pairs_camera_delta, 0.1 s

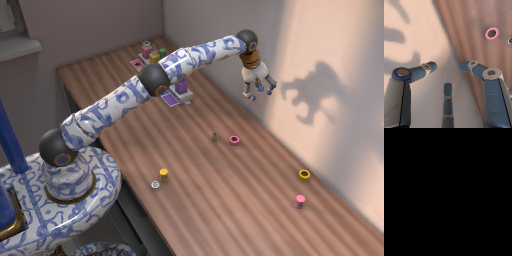R 248 -135 1442, 31 55 78, -89 -11 44, 49, tips 0 -32 147, 28 16 146, -28 16 147. Base. Camera 1110, 1 -73 -69

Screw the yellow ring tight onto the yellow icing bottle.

position x=+0 y=+0 z=-1 rotation rx=+0.1 ry=+0.0 rz=+0.0 grip=-1 thumb thumb_x=+0 thumb_y=+0 thumb_z=+0 index index_x=+0 index_y=+0 index_z=+0 middle middle_x=+0 middle_y=+0 middle_z=+0 | base forward=+0 left=-54 turn_left=+0.0
